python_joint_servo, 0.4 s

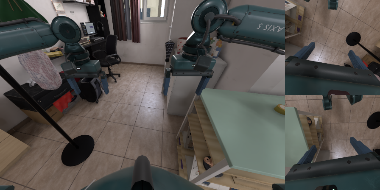R joints 118 41 -92 109 -65 98 -110, 390 -144 203, 0 0 -100, 0 100 0, 110. L joints 115 48 -96 104 109 -98 57, 433 209 175, 0 0 -100, 0 100 0, 110. Torso joints 250. Base. Head 0 39. Camera 115 0 409, 78 0 -63, 0 -100 0
right.servo_j([2.054, 0.707, -1.609, 1.898, -1.133, 1.711, -1.927])
right.gripper.move(0.110)
left.servo_j([2.001, 0.833, -1.681, 1.812, 1.903, -1.706, 0.986])
left.gripper.move(0.110)
torso.move(0.250)
base.move(0.000, 0.000, 0.000)
head.move(-0.002, 0.680)

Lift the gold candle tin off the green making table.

right.servo_j([2.054, 0.709, -1.609, 1.899, -1.132, 1.711, -1.928])
left.servo_j([2.002, 0.832, -1.680, 1.814, 1.903, -1.706, 0.989])
base.move(0.095, 0.039, -0.259)
head.move(0.000, 0.681)
